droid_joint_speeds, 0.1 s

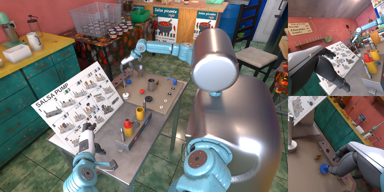R joints 98 58 -81 72 86 -58 1, 651 -402 98, 0 0 -100, 97 23 0, 30, tips 15 25 124, 21 69 125, 4 69 125. L joints 63 78 -51 120 126 -28 -25, 488 193 176, 15 -62 -77, -64 53 -56, 96, tips 15 12 123, 21 -106 124, 4 -106 125. Torso joints 224. Base. Camera 153 509 730, 30 -71 -63, -93 -36 -3

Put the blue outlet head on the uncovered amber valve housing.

[-0.09, 0.02, -0.01, 0.02, -0.02, 0.09, 0.01, 0.70, 0.000, 0.000, 0.000, 0.000, 0.000, 0.000, 0.000, 0.000, 0.000, 0.00, 0.00, 0.00, 0.00, 0.00, 0.00, 0.00, 0.00, 0.000, 0.000, 0.000, 0.000, 0.000, 0.000, 0.000, 0.000, 0.000, 0.000, 0.000, 0.000, 0.00]
